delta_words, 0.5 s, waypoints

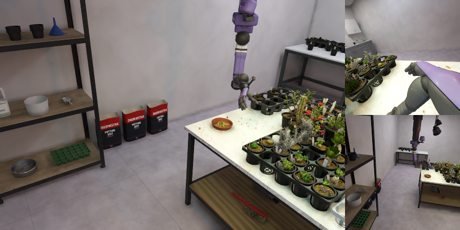R 549 776 1661, 53 62 -59, -75 2 -66, 93, tips 15 -12 122, 21 111 113, 4 115 115, -13 119 111, -28 114 89. Base. Camera 941, 1 46 89, 100 -2 0

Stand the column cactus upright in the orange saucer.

R right 185 down 6 near 97 tipnear 2 ccw 31 tipright 3t500488493i500506498m500503500r500500499l500500500
